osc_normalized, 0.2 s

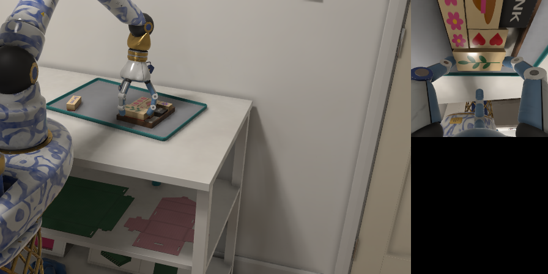R 498 -126 835, -22 3 -98, -64 -76 12, 90, tips 0 -55 147, 47 27 147, -43 25 147. Base. Camera -1056 -677 1562, 88 18 -44, 23 -97 7

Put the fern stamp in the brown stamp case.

[-0.003, 0.014, -0.046, 0.000, 0.000, 0.000, -0.07, 0.000, 0.000, 0.000, 0.000, 0.000, 0.000, 0.000, 0.000, 0.000, 0.000, 0.000, 0.000]
